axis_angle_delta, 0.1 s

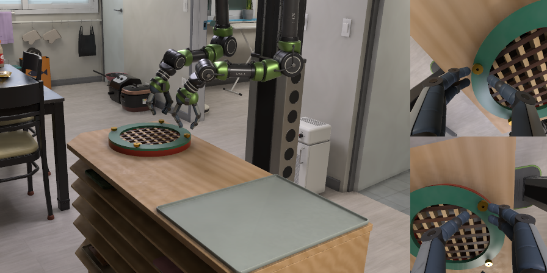R 421 -161 934, 1 0 -100, -100 9 -1, 32, tips 0 -25 145, 12 25 147, -12 24 147. L 426 60 933, 0 1 -100, 77 -64 0, 29, tips 0 24 145, 12 -23 147, -12 -22 147. Base. Camera 1510 1632 1527, -57 -76 -32, -81 59 3

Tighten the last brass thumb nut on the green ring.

right position: -0.1 0.0 -0.2; rotation: 0.11 0.28 0.95 0.5; gripper: 3.1; thumb: 0.0 0.0 0.0; index: 0.0 0.0 0.0; middle: 0.0 0.0 0.0
left position: -0.1 0.0 -0.3; rotation: 0.08 0.24 0.97 0.5; gripper: 3.0; thumb: 0.0 0.0 0.0; index: 0.0 0.0 0.0; middle: 0.0 0.0 0.0
base: 0.0 0.0 0.0
